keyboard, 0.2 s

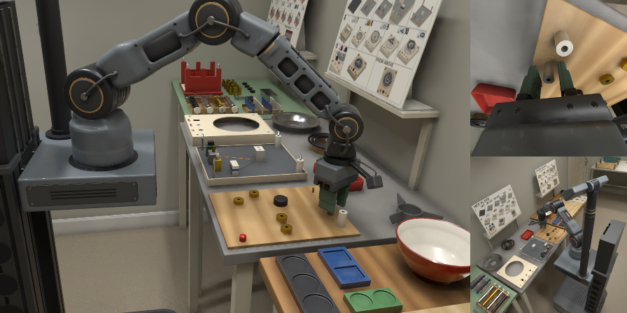R 242 462 836, 0 100 -1, -73 -1 -68, 32. Base. Camera 501, 2 40 92, 100 -5 0

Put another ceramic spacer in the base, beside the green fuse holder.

> f1 w1 x32
